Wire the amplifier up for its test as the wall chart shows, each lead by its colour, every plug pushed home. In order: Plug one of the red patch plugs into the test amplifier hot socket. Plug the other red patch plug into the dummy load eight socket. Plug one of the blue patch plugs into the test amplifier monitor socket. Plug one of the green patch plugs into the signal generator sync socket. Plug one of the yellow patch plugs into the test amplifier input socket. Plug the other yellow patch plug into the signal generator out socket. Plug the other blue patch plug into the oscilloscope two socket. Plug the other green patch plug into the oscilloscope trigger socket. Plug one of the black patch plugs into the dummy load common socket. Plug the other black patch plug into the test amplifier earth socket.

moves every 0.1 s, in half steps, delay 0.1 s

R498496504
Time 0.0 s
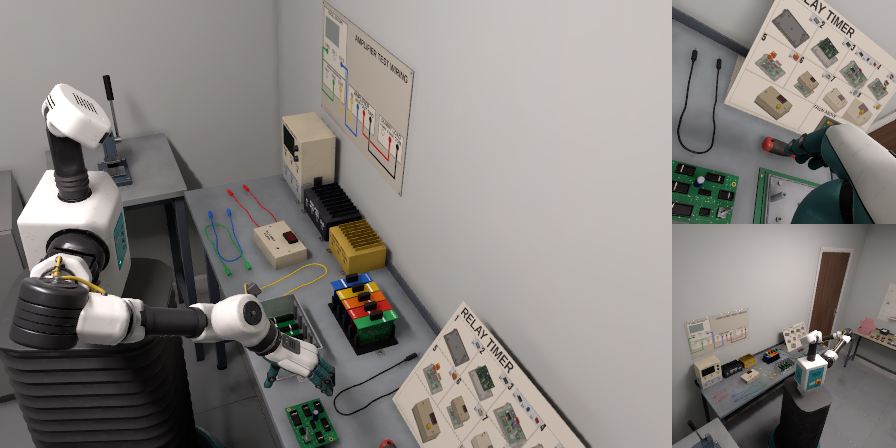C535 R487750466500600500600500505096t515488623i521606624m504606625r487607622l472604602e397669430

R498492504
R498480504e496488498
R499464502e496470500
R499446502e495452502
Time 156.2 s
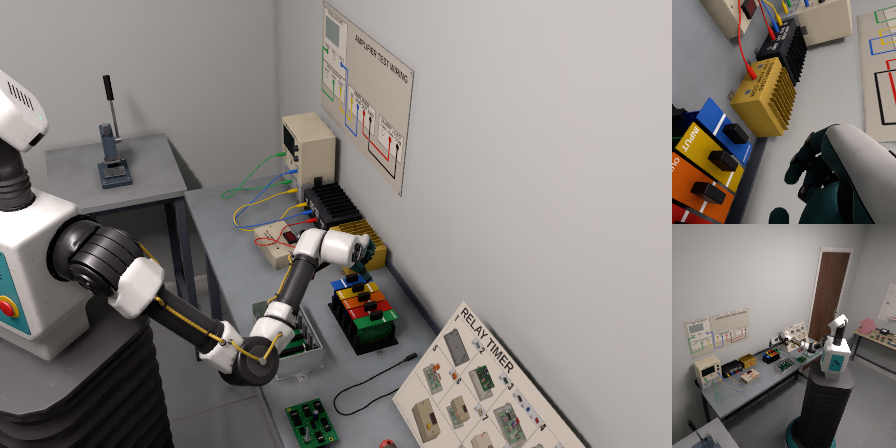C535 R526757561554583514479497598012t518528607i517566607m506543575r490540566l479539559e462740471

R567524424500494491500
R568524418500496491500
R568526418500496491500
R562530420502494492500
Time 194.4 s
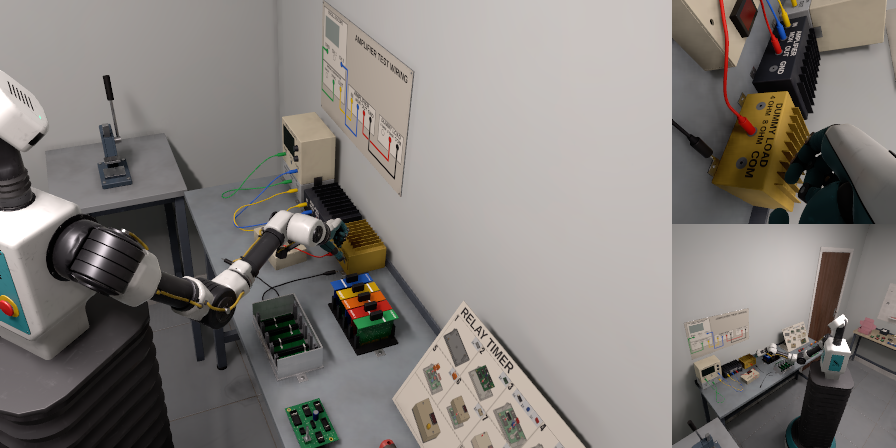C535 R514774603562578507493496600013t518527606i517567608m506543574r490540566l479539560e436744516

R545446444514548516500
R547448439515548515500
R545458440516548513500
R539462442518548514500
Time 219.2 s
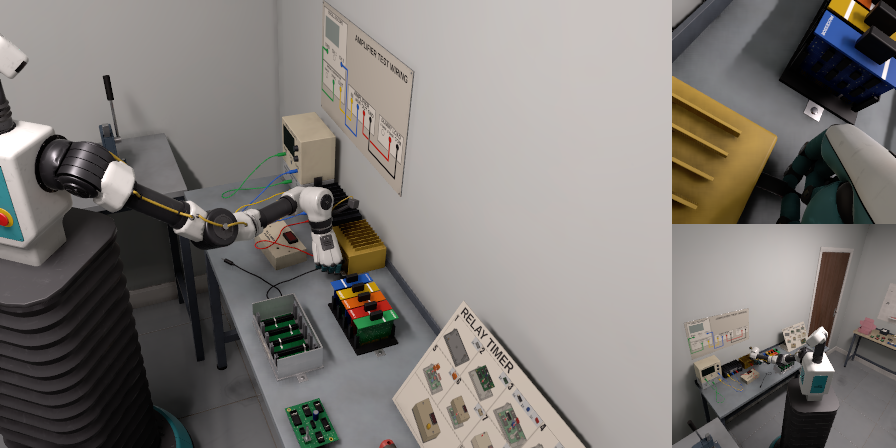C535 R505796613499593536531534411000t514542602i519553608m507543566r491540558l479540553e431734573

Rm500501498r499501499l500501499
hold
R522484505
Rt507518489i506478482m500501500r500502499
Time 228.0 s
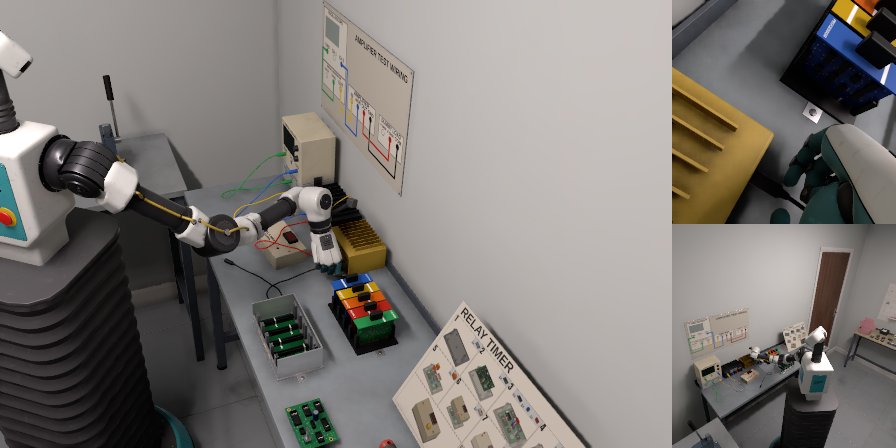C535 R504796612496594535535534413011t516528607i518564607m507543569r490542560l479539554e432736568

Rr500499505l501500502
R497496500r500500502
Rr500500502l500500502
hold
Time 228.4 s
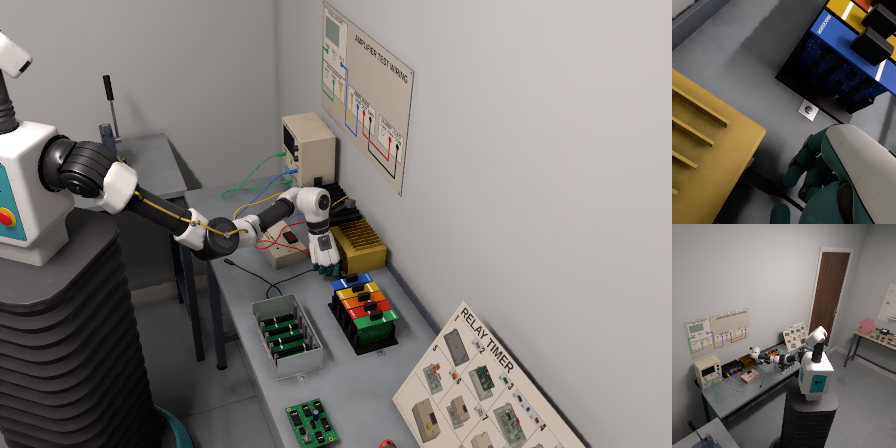C535 R503796611496594535535534413007t517531607i518563608m507543574r490540565l479539557e431737566

Rt500504500i501495500l500500502
R498496499
Rt500504500i501495500
Ri500495500
Rt500502500i500495500
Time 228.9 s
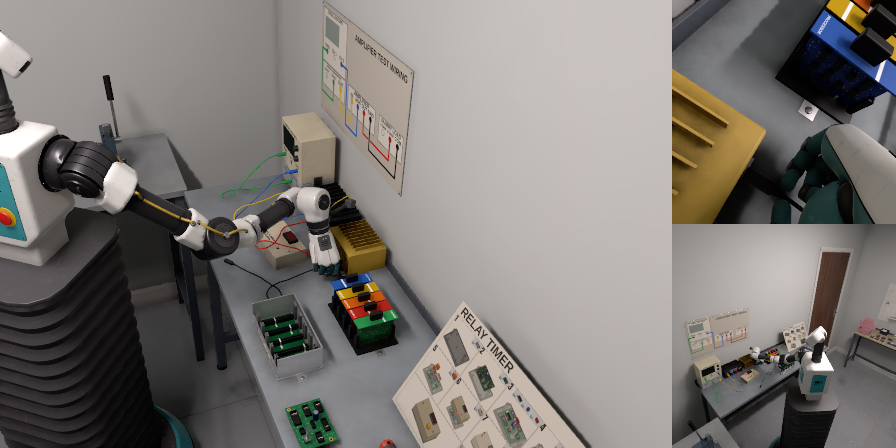C535 R503796611496594535535534413001t518535607i519558608m507543574r490540566l479539560e431737566

R497496500t500497500i500495500
Ri501495499
Ri501495499
Ri501495498
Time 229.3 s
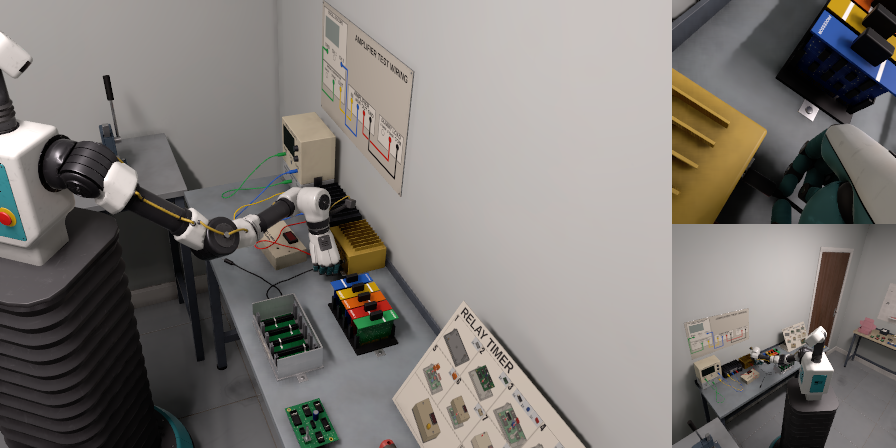C535 R503796611496594535535534413000t518534607i519553608m507543574r490540566l479539560e431737566

Rt501509496i502493495m500500499r500500498l500501499
Rt502516492i503488491m500500497r500500497l501500497
R497496500t501513494i500490493
Rt501514493i499489492m500500497r500500497l501501497
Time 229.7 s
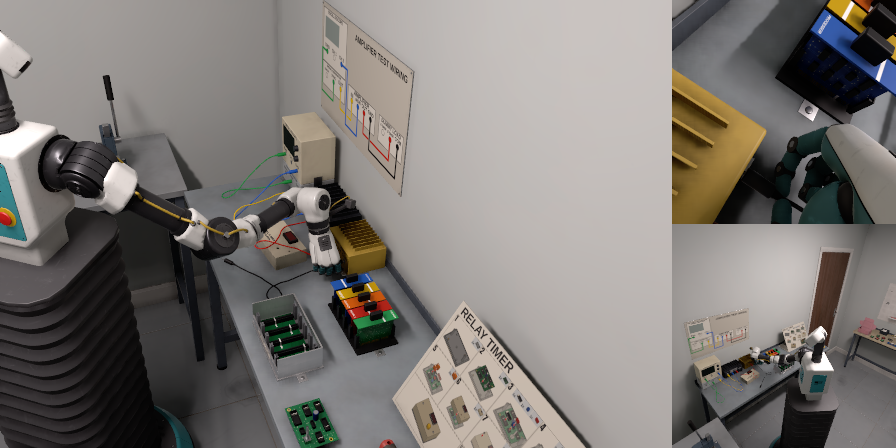C535 R503796611495594535535534413000t518536606i523550607m507543573r490540565l479539559e431737566

R500496500t501512494m500500497r500500497l501500497
Rt502511495i502490493m500500497
R502494501t502513493i502487491m500500497r500500497l500500498
R503494503t502515492i503485490m500500497l500500498
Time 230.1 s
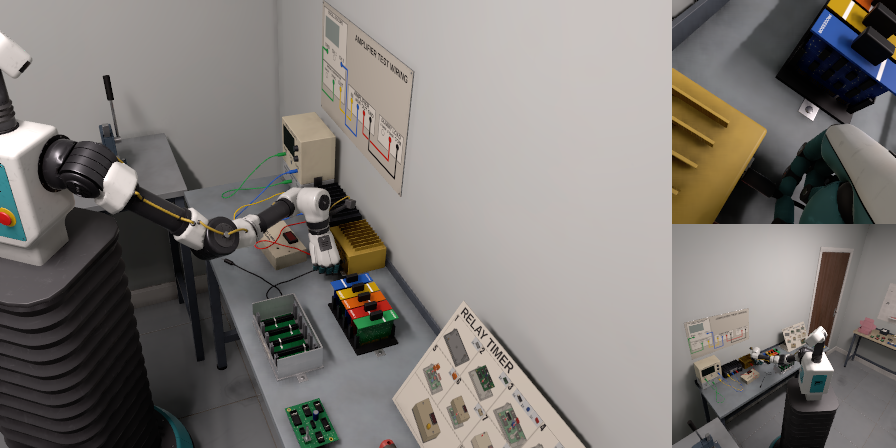C535 R503796611495594535535534413000t517538605i520549607m507544569r490540561l480539555e431737566

Rt503517490i504484488m500500497r500500497l500500498
R507494503t504519487i504482485m500500497l500501498
R512494507t505522485i505480483r499501498
R518492509t505523484i505480482m500501498
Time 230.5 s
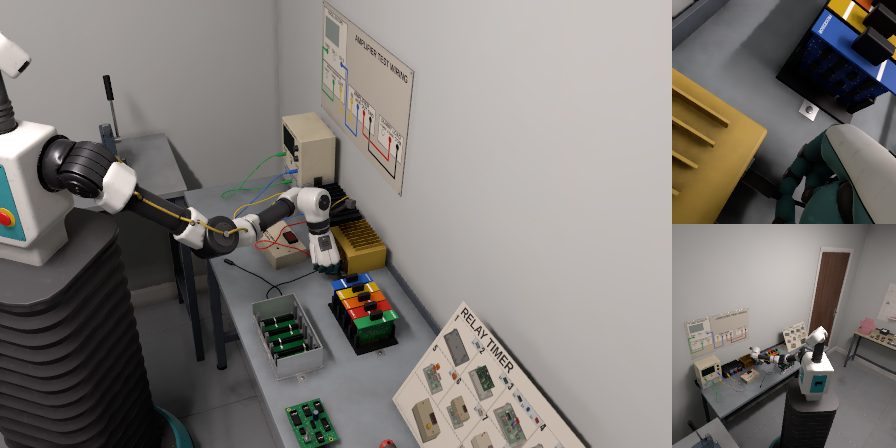C535 R503796611495594535535534413000t516539605i520548606m507544565r491540558l479540553e431736567

R524490512l500501499
R530490514i505479482r500501499
R533490516l500501499
R527488517
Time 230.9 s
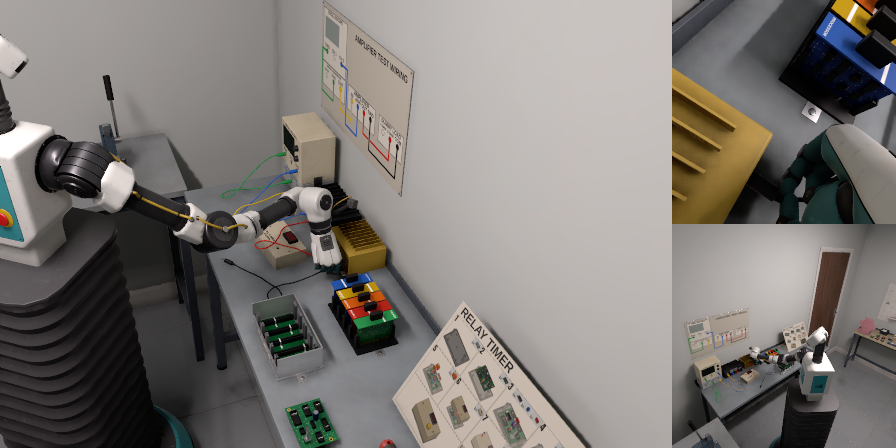C535 R504796612495594535535534413000t514542604i520548606m507545563r490541557l478541551e431735571

Rt510520486r500502499
hold
R516482515t511518488
hold
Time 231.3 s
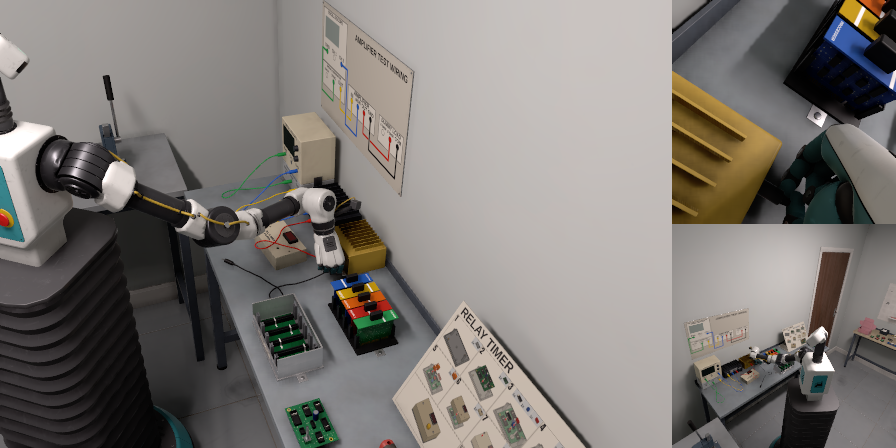C535 R506797612495594534534534412000t510546603i520546606m507545563r490543556l478542551e432733574

hold
R501484508
R489486501t509511493i503488489m500500502r500499502l500499501
R486486499t505497500i500503498m500500504r500499503l501498505
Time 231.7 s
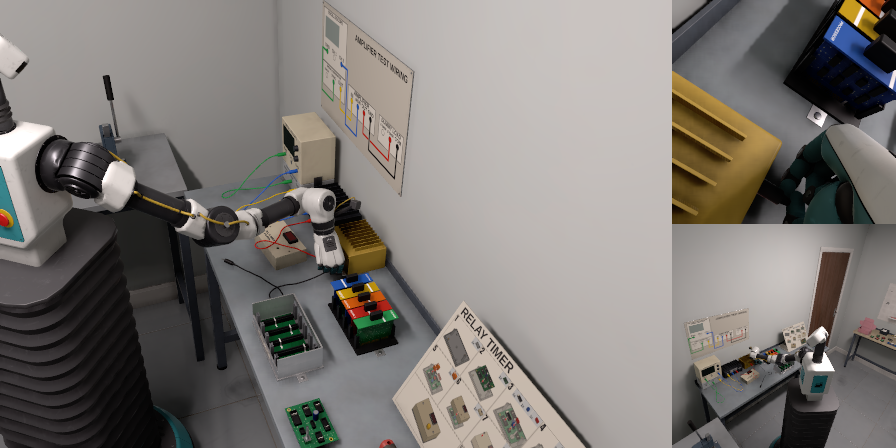C535 R506797612496594535534534412000t510546603i520547606m507545563r490543556l478542551e432734573

R486486499t504494503i499508501m499499509r500498508l501498507
R488480498t505483506i498518502r500499505l501499506
R491472495t508489504i498511503
R489454488t507479504i498512501m500500502r500500502l500500502
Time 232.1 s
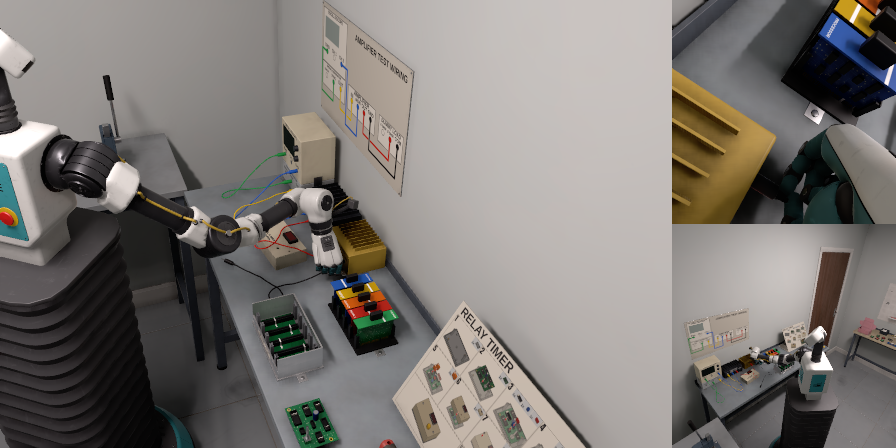C535 R505796612496594535535534413000t512543604i519555607m506543571r490541562l479539557e432736567

R483436486501496498500t507479502m500500502
R477428484497488500500t503486500r500500502
R472442490492478504500t499500498i500501500l500500501
R478452505489466507500t497506498r500499501
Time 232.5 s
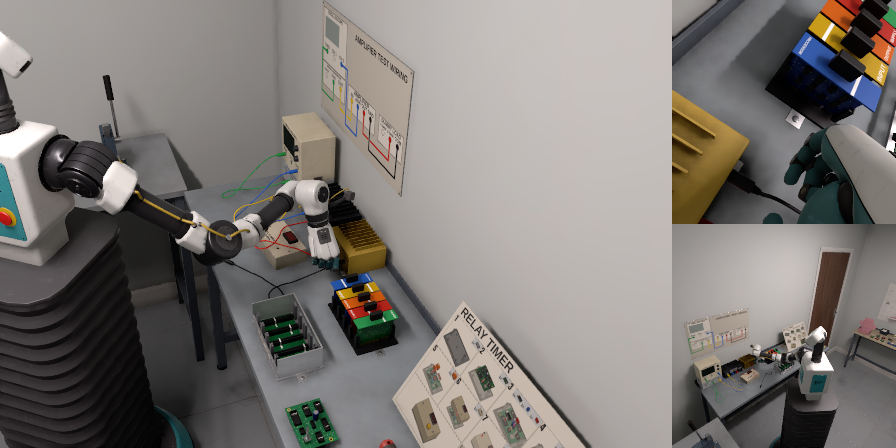C535 R502787609495594534537534414019t521521608i517566608m506543574r490541564l479539559e434735558

R484462520487454507500t497506499r500499501
R486468530487446507500
R485468531484444507500
R480468531485444506500t500501500
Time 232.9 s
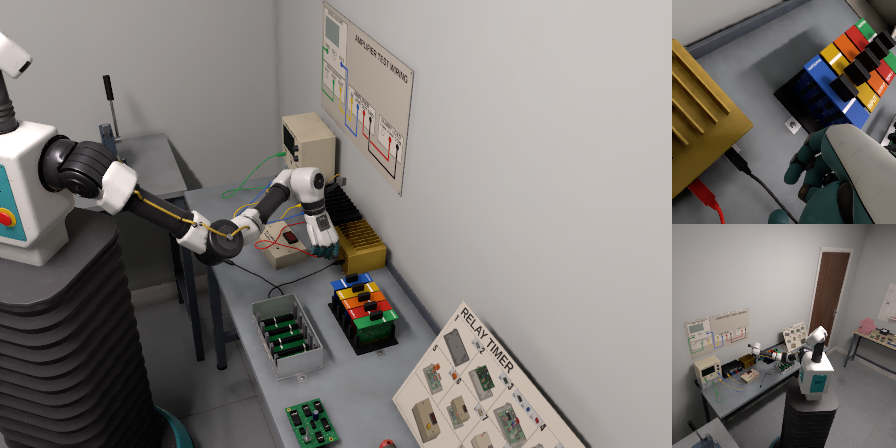C535 R498780611483596524559529424013t517527607i518566608m506543574r490540566l478539560e434734560

R477468528485444506500
R473470527487442503500
R469470526490442502500
R461474520490442502500
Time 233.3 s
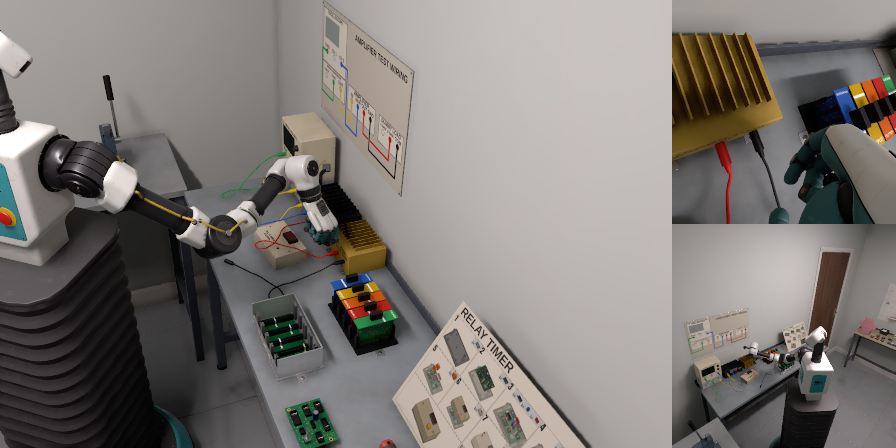C535 R494774616474596506582526448012t517528607i518566608m506543574r490540566l478539560e433735566

R453474516492442501500
R444480512494444498500
R437484508495442496500
R426494499498442496500
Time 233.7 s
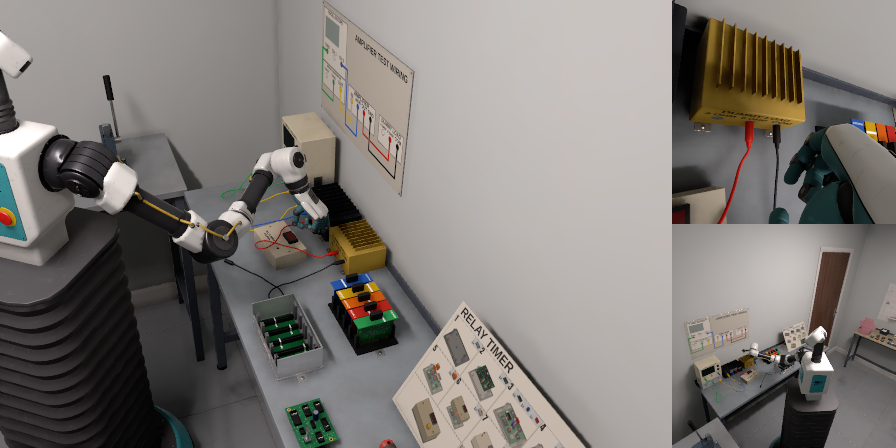C535 R486770619474596490595524481012t517528607i518566608m506543574r490540566l478539560e430738563

R415502493501442496500
R406516486504442495500
R399524482507442495500
R393534480509444495500
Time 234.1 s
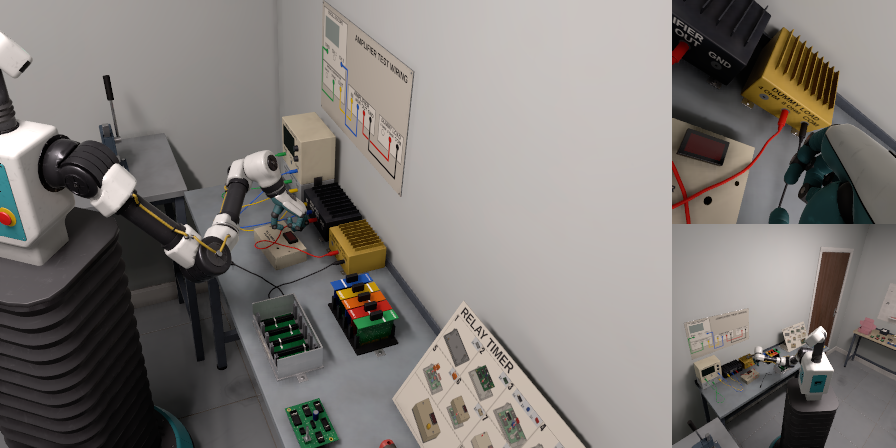C535 R471771618484597482596520520012t517528607i518566608m506543574r490540566l478539560e427743550

R390540480514444496500
R388546486517444495500
R393548493518446497500
R400552499521448496500
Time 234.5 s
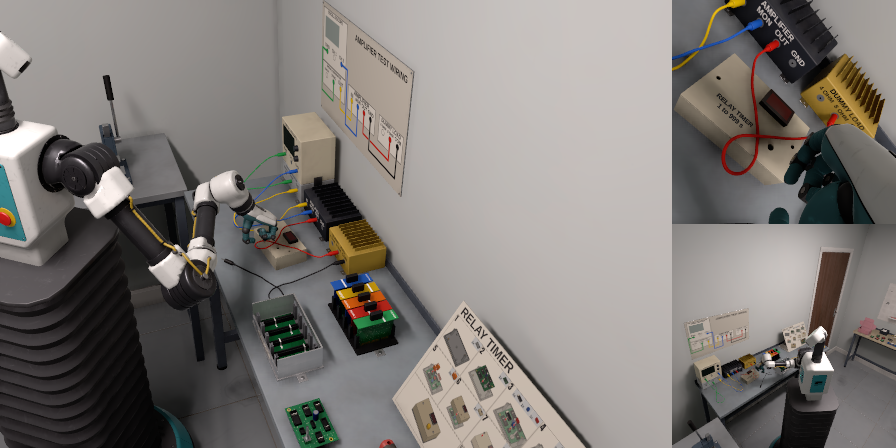C535 R451778614494599485582513555012t517528607i518566608m506543574r490540566l478539560e420745530

R415550503523452498500
R438540504518462499500
R461528504513474500500
R481514505
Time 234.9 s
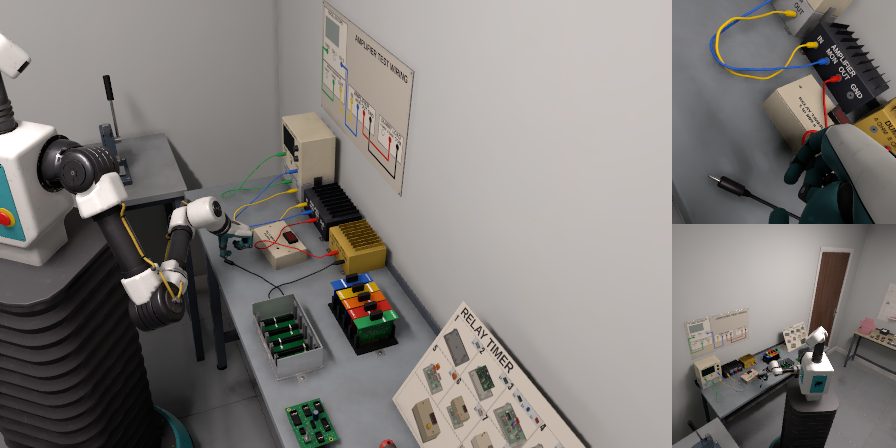C535 R435788615499600497561503579012t517528607i518566608m506543574r490540566l479539560e405749518

R492506504503496500500
hold
hold
hold
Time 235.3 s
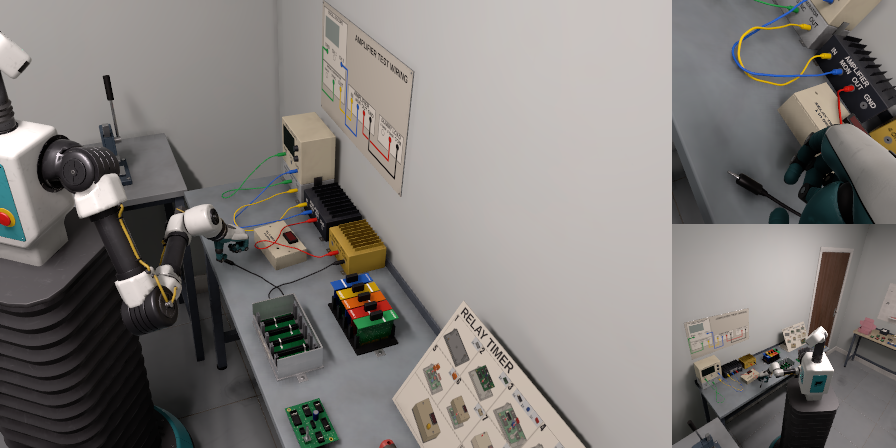C535 R433790615500600500556500583012t517528607i518566608m506543574r490540566l479539560e402750516

hold
hold
R501500506
R499500507
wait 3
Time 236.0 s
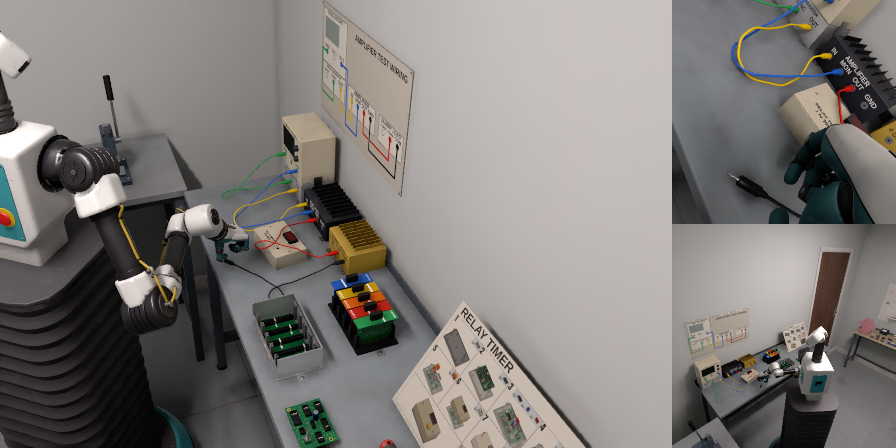C535 R433790616499600500556500583012t517528607i518566608m506543574r490540566l479539560e402750517

R498518512498498499500t500501499i500498499
R498540522498496499500t500504498i500496498m500500499r500500499l500500498
R496552527498494499500t500501499i500498499m501500500r499500500l501500500
R497548523t500503499i500497499m500500499r500500499l501500499
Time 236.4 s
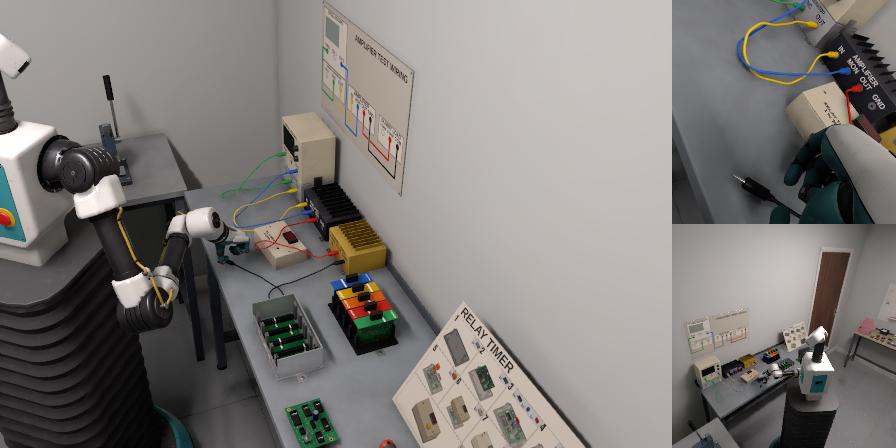C535 R433794617500600500555500583010t517529606i518565607m506543574r490540566l478539559e399753520

R497538513500496500500t500500501i500500501m500500501r500500501l500500501
R499528504t500502500i500497500m500500499r500500499l500500499
R499518502t500499501i500501501m500500501r500500501l500500501
R499512502t500504501i500496501
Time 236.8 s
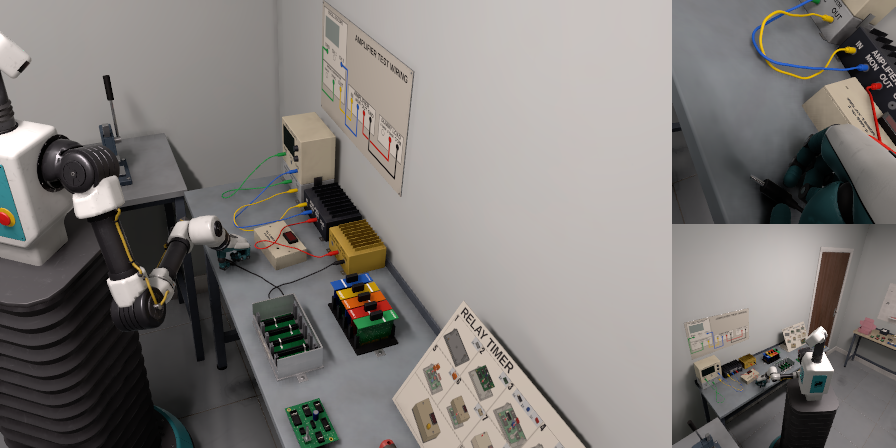C535 R432803620500600499553501585006t517531606i518562607m506543573r490540565l479539559e394756524

R499506502i500496501
hold
Rt500503500i500496501
Rt500498499i500499500
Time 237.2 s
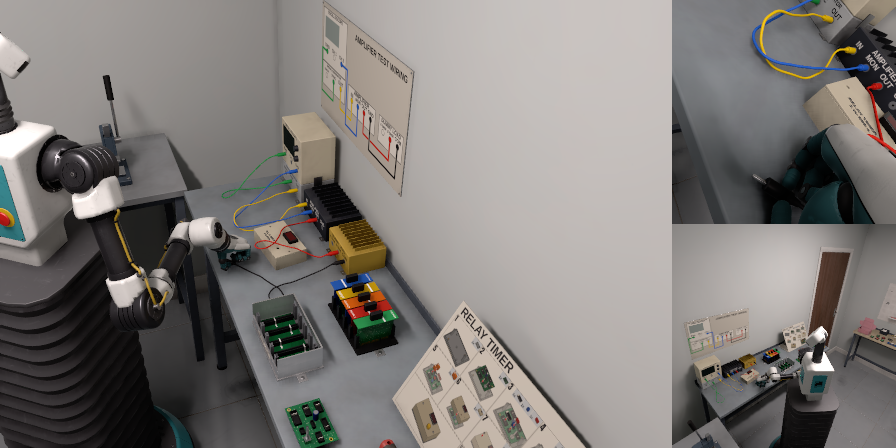C535 R433803620500600500553500585002t517534607i518559607m506543574r490540566l479539560e393756524

Rt501501498i501497498m500500499r500500499l500500499
Rt501504497i501495497m500500497r500500497l500500497
Rt501506497l501500497
Ri500495499m500500497r500500497
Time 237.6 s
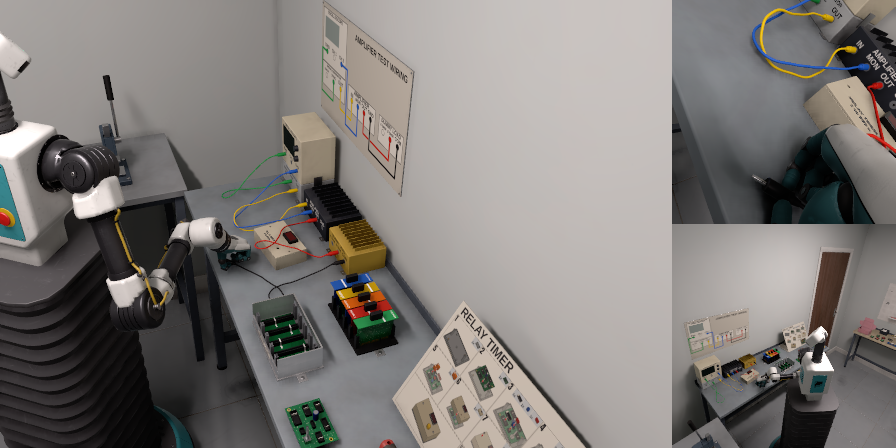C535 R433803620500600500553500585001t518534605i519558606m506543573r490540565l479539559e393756524

R496500499m500500497r500500497l501501497
R496494499i501495499m500500497
R498478499t500505499m500500497r500500497l500500498
R501460498500502500500t500506498i501494498m500500497r500500497l500500498
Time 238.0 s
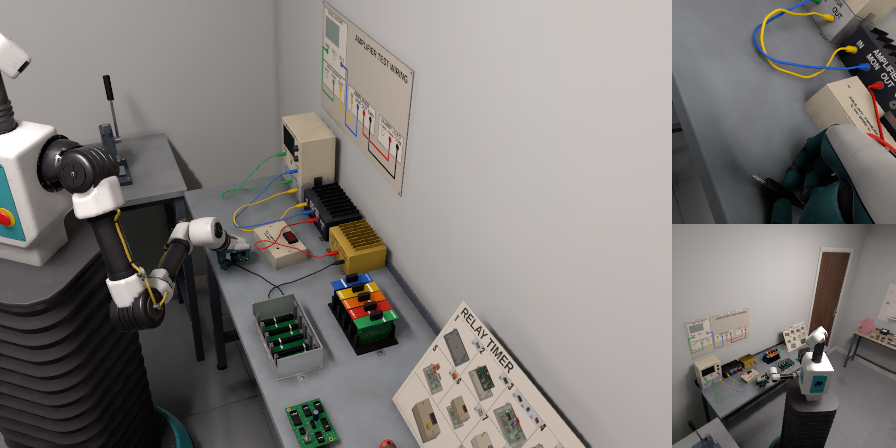C535 R432803620500600500553500585000t518535605i519557607m506543569r490540561l479540555e393756524

R509442492501506498500
R519436479501514498500m500500497r500501497l500501498
R537440463501524498500
R551450453501532498500
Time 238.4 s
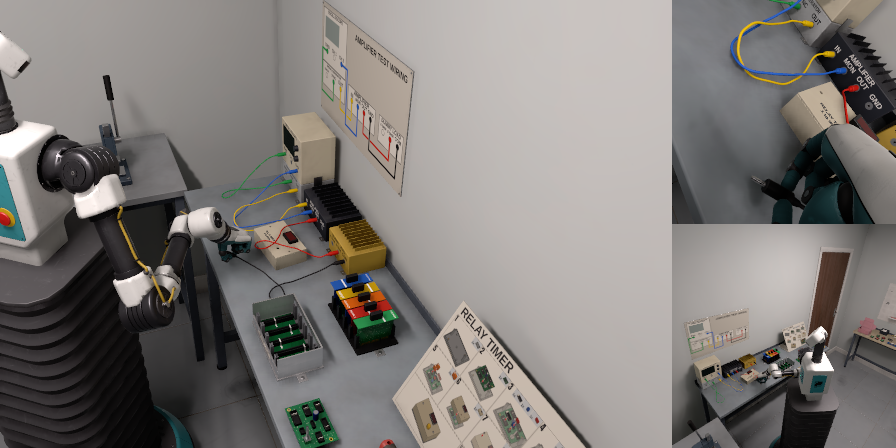C535 R435793617501600501558499581000t517535606i519557607m507543565r490541558l479540552e400753521

R561466449500542497500t501507497i501494497m500501499r499501499l500501499
R567478449497548495500
R568486454495550493500
R565488460495550493500m500501499r500502499
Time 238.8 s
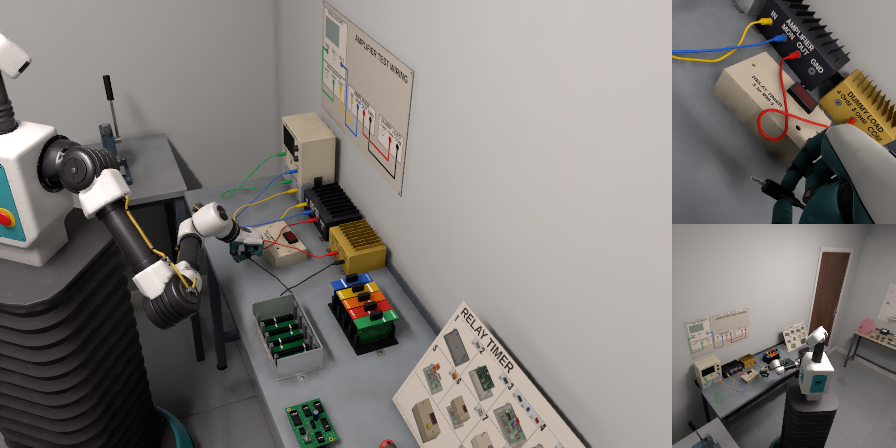C535 R448787607503600500578498562001t517535606i519557607m506544563r490541556l478542551e417738512

R565484468495550493500
R567480472493550492500
R574472472491552492500
R574468472491554492500
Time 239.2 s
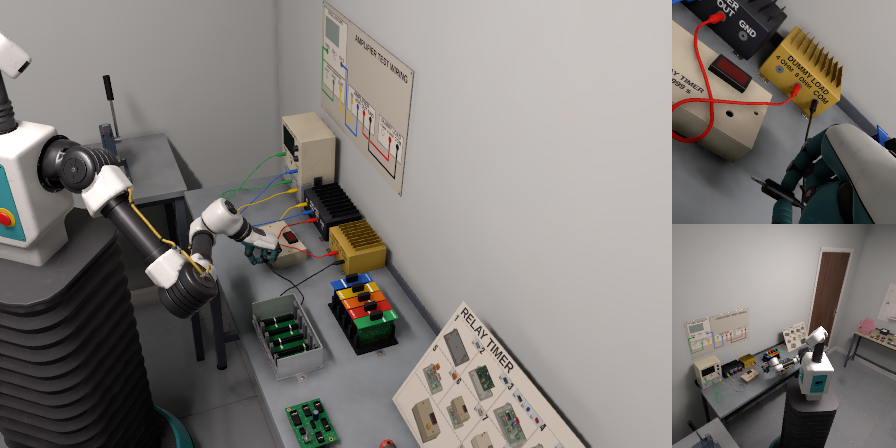C535 R461784600506600495594496533001t517535606i519557607m506545563r490543556l478542551e426731513

R574464472491554492500
R570462474493552492500
R568458473493550492500
R567458472493550492500
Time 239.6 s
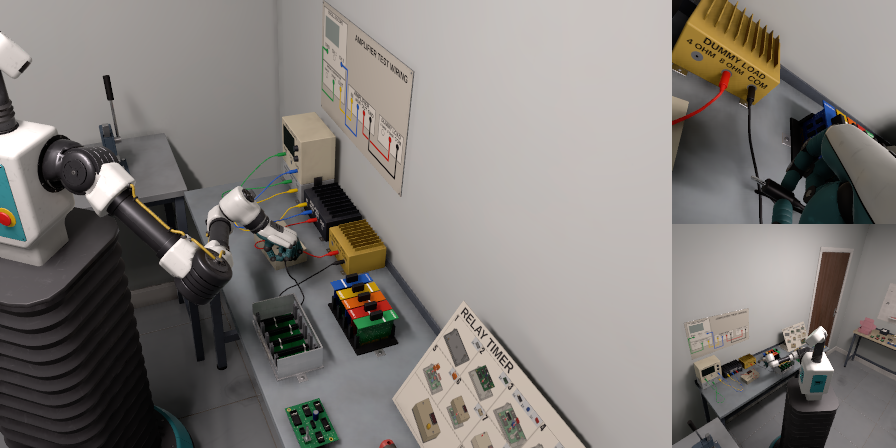C535 R475777594508599487600492499001t517535606i519557607m506545563r490543556l478542551e433727519

R564458469493548492500
R561458469493546492500
R549464475495536493500
R529476483497524497500
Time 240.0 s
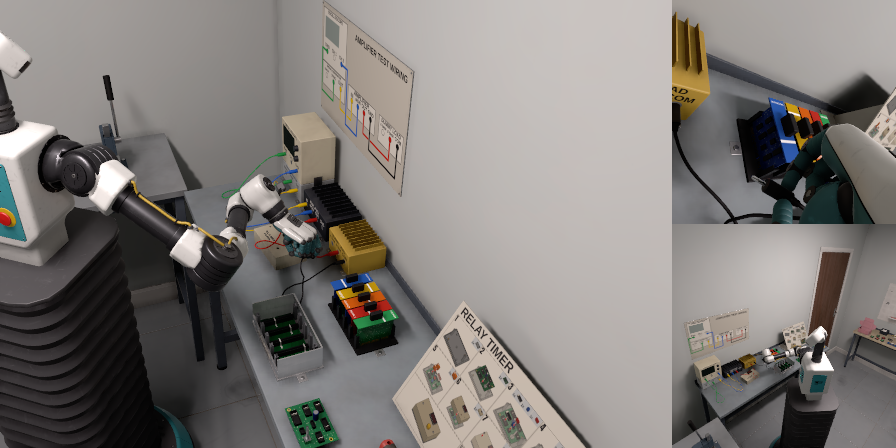C535 R487771589507598482595488471001t517535606i519557607m506545563r490543556l478542551e439723526

R512486492498512499500
hold
R497498500
R499498502498500499500
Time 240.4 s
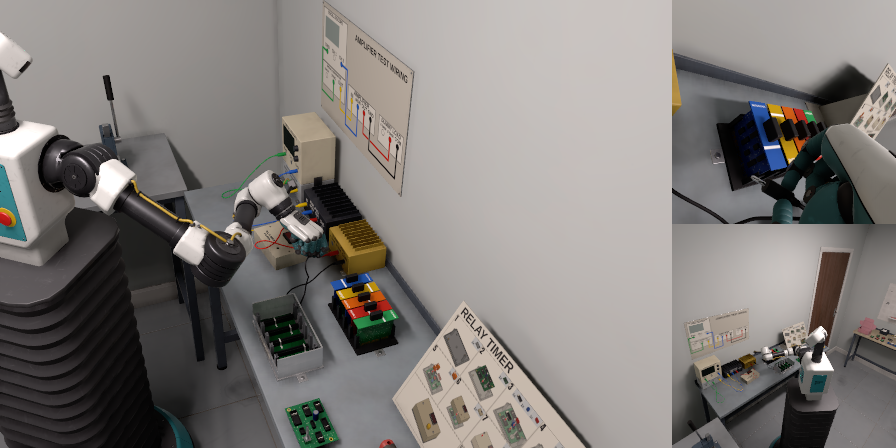C535 R491768586506598480591486461001t517535606i519557607m506545563r490543556l478542551e440721528

R499498502
hold
hold
B502500504
B506501515
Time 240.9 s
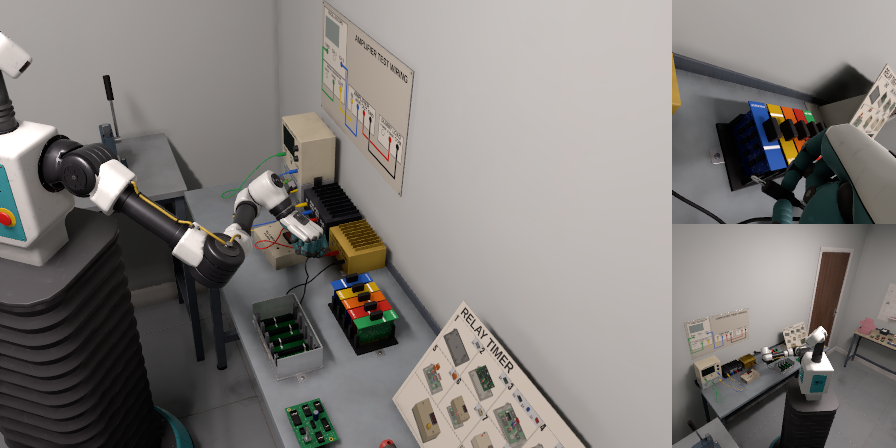C535 R491768586507598480591486461001t517535606i519557607m506545563r490543556l478542551e439723528

B512503532
B518505548
B523507561
B526508568
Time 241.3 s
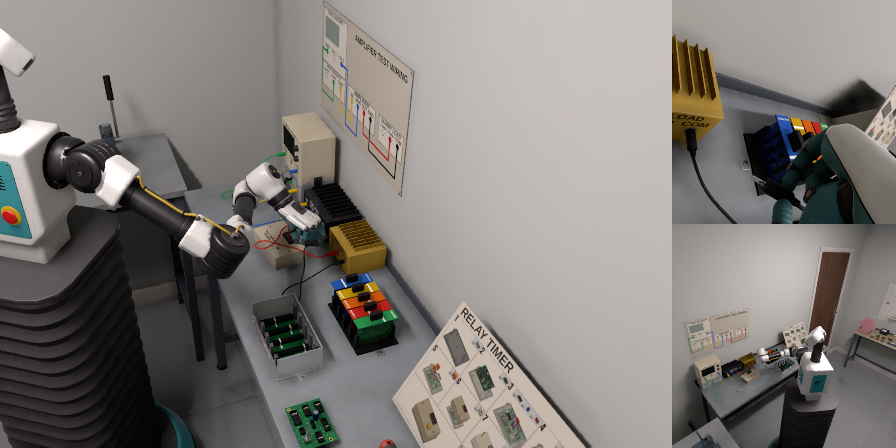C535 R489768598508598480593486467001t517535606i519557607m506545563r490543556l478542551e442724542

B526508571
B525508569
B523507562
B519505550
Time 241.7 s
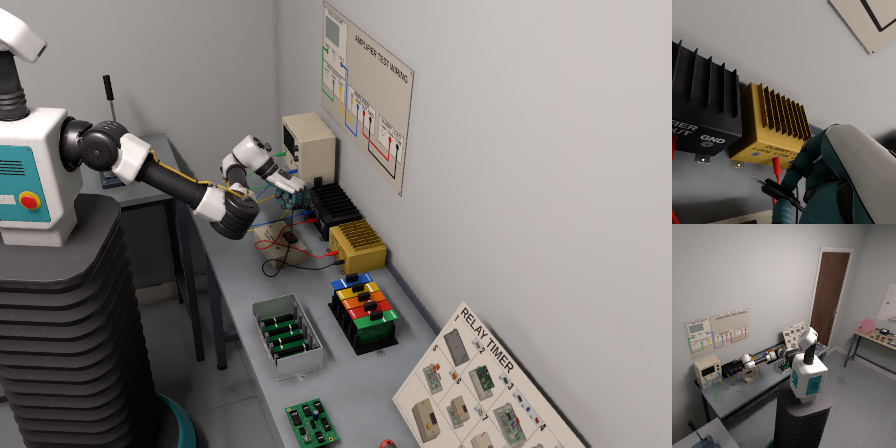C535 R476768647512598482598486488001t517535606i519557607m506545563r490543556l478542551e443723577

B513504536
B507502519
Rt501506498
R499494494503500501500
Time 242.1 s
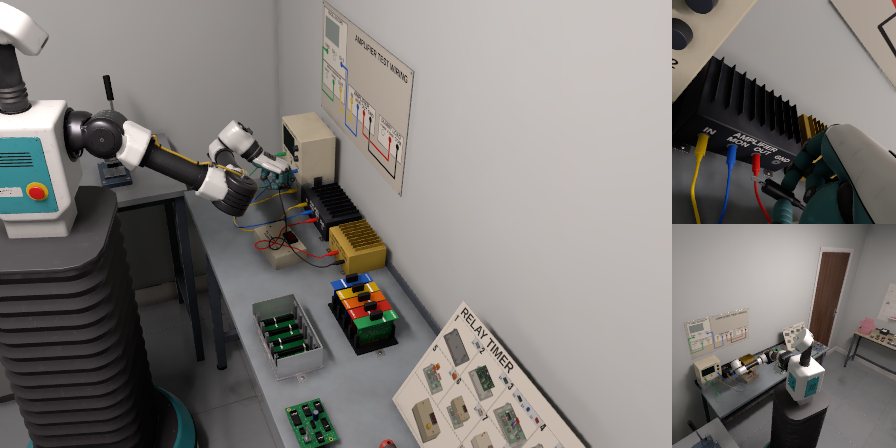C535 R466768670514598483599486499001t517535606i519557607m506545563r490543556l478542551e441723596

hold
hold
hold
R497498504
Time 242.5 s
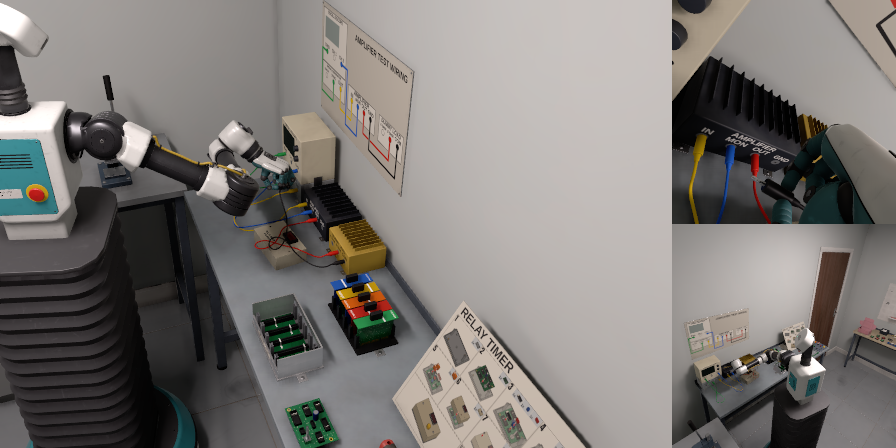C535 R466768668514598484599486499001t518535606i519557607m506545563r490543556l478542551e442722595

R504502498503508501500
R511506492504516503500
R521512484507528505500
R526516481511538508500
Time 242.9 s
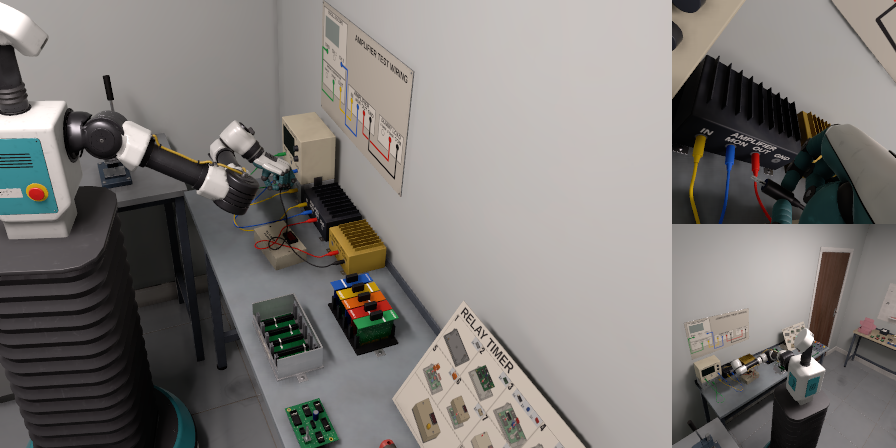C535 R467769669513598485599486496001t518535606i519557607m506545563r490543556l478542551e442721596

R529518478514546508500
R528518476513550507500
R526516477513550507500
R522516477513546507500
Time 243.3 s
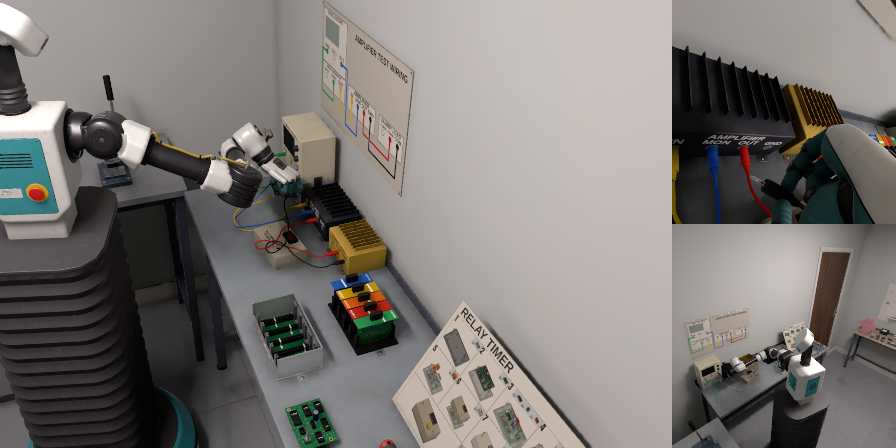C535 R472773664504600491594493465001t518535606i519557607m506545563r490543556l478542551e444716596

R523514476513546507500
R522516474513548507500
R522518474511550508500
R520520473511550508500
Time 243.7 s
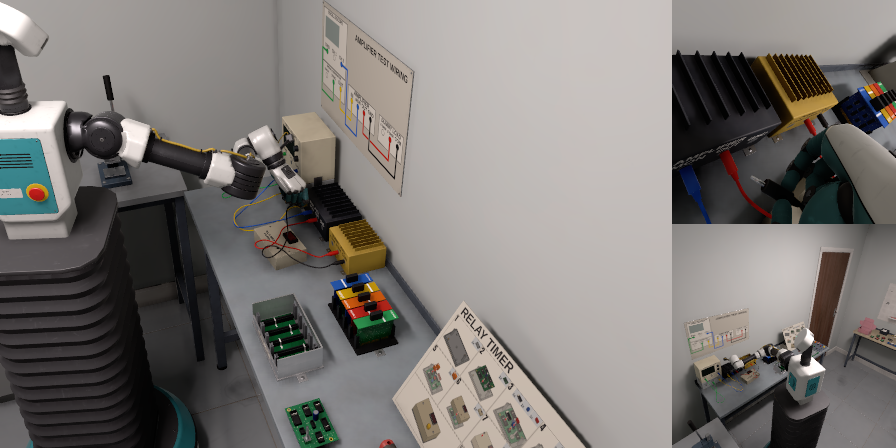C535 R477777660497600499578502438001t518535606i519557607m506545563r490543556l478542551e447711597

R519526472513548507500
R520532469512546505500
R520544469512544505500
R519554472510538506500
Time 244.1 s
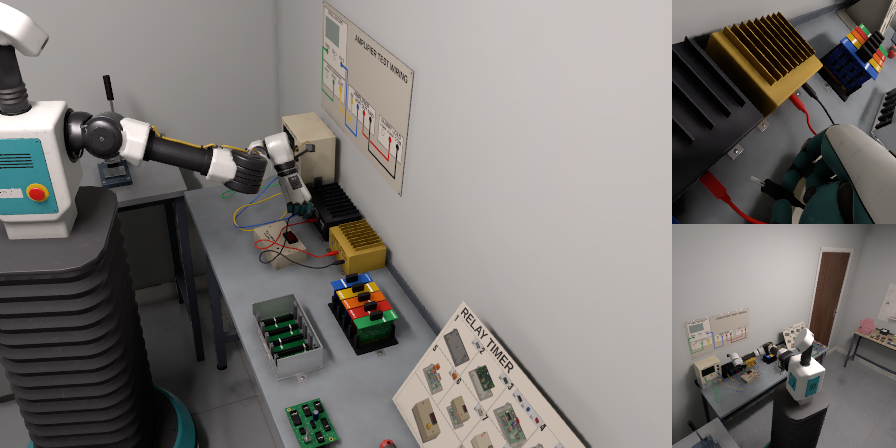C535 R481783656494599509554511416001t518535606i519557607m506545563r490543556l478542551e448708597

R519552481509526504500
R516544491
R511530499503504501500
R505520502
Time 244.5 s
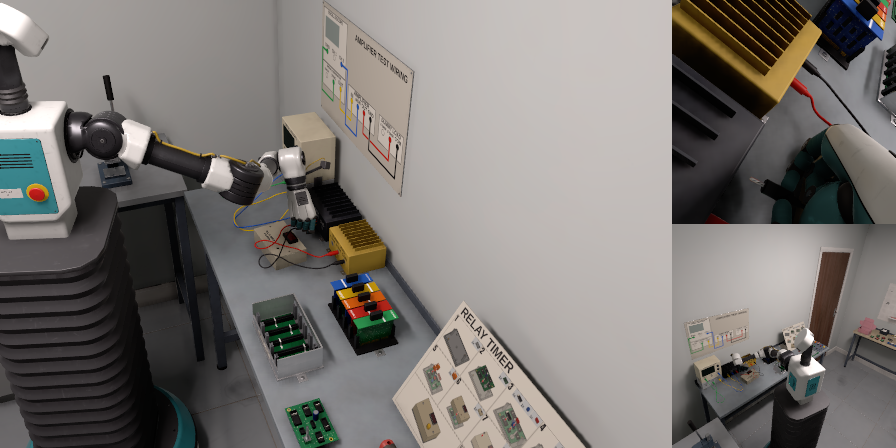C535 R485793652493599516537517409001t517535606i519557607m506545563r490543556l478542551e444716598

hold
hold
hold
hold
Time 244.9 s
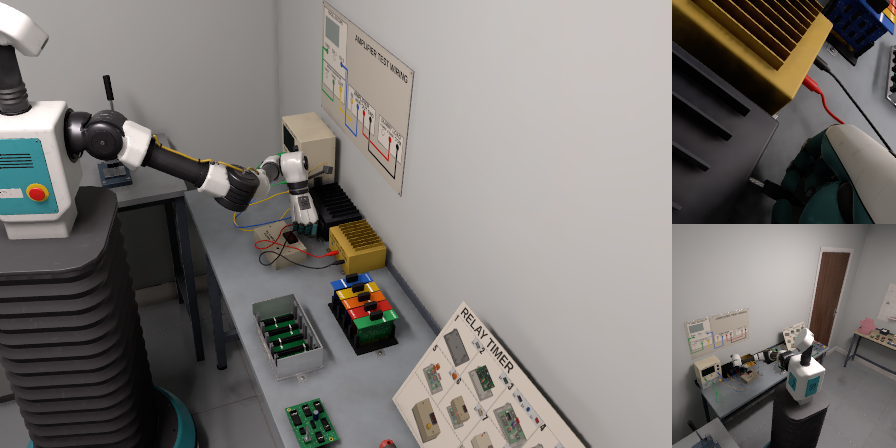C535 R486796652493598516536518408001t517535606i519557607m506545563r490543556l478542551e442721599

hold
hold
R498494496
hold
hold
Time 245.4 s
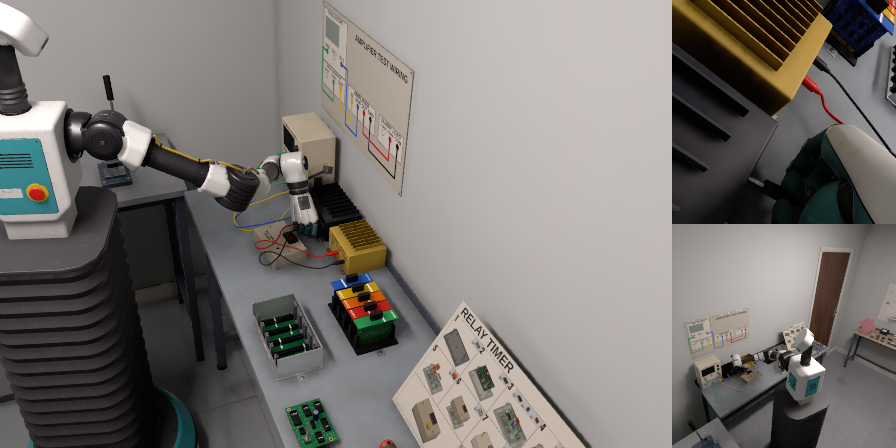C535 R487796652493598516536518408001t517535606i519557607m506545563r490543556l478542551e442721599

hold
R499494498502502495500
R500494500503506489500
R504496503506508485500
R506496503508510485500
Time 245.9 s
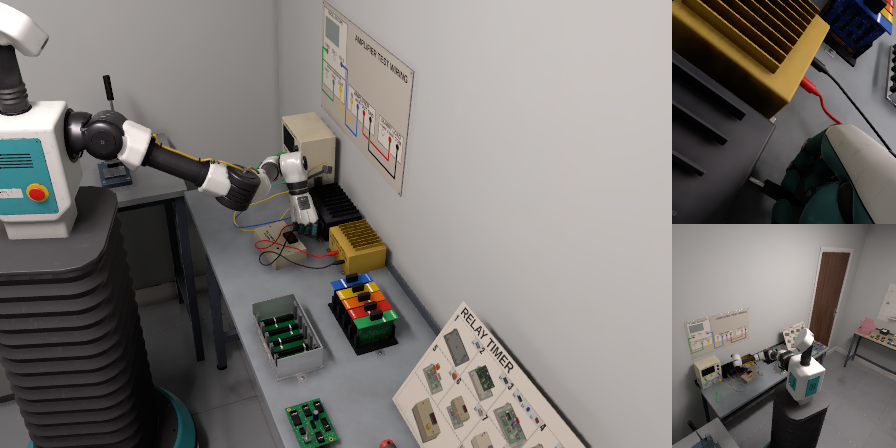C535 R487795652496598517535517408001t518535606i519557607m506545563r490543556l478542551e442720598

R508496502
R508496502502504495500
R506496503
R504496503
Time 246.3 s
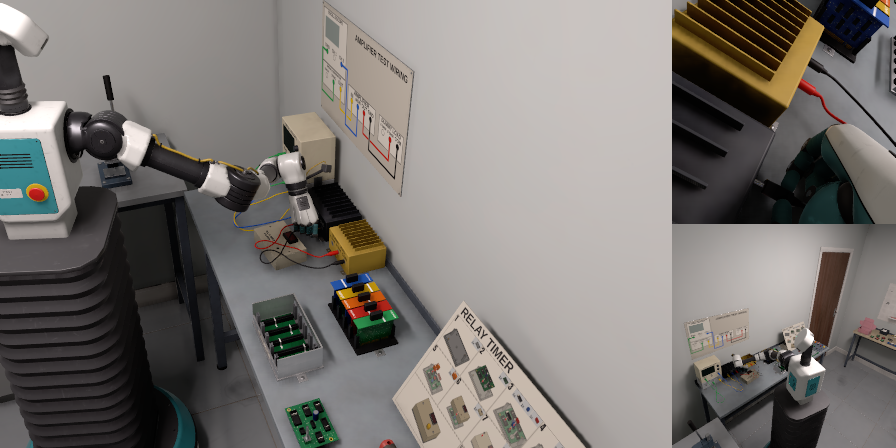C535 R489795653504598520532518407001t518535606i519557607m506545563r490543556l478542551e442720598

R503496501
R500496500
hold
hold
